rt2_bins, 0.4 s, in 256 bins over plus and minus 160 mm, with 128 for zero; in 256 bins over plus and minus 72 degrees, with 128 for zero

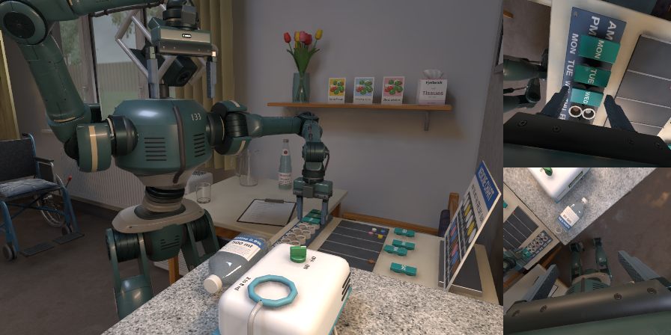R 347 -63 1284, 0 0 -100, 0 -100 0, 110. L 303 358 901, 0 0 -100, 90 44 0, 66. Base. Camera 999 -333 1287, -81 54 -23, 56 83 0

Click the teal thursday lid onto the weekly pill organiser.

0 128 128 128 128 128 128 0 148 140 143 128 128 128 102 128 128 128
